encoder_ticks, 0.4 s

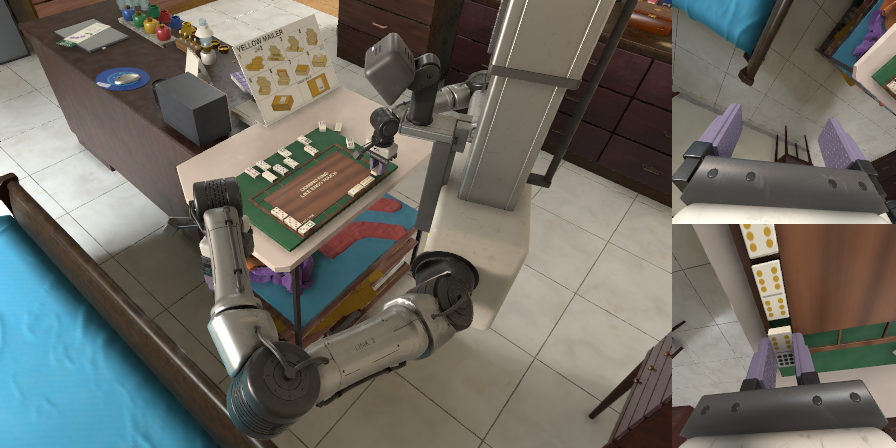R joints 79 95 -94 134 80 -78 -27, 302 -433 47, 0 0 -100, 92 -40 0, 23. L joints 125 57 -103 113 114 -98 56, 438 281 303, 0 0 -100, 0 -100 0, 94. Torso joints 233. Base. Camera 90 761 1010, 20 -67 -72, -95 -31 3
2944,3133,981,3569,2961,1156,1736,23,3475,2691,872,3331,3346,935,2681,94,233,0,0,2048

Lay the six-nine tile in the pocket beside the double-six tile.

2925,3124,967,3560,2939,1181,1741,18,3475,2691,872,3331,3346,935,2681,94,233,0,0,2048
